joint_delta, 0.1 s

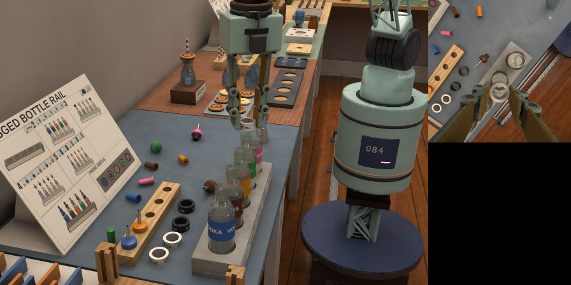R joints 28 29 96 0 56 -58, 704 -364 231, 0 0 -100, -50 87 0, 39. Torso joints 21. Base. Camera 1703 -175 665, -87 -23 -44, -26 97 0

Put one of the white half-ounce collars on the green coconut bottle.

R500502504500494500489 B500500500
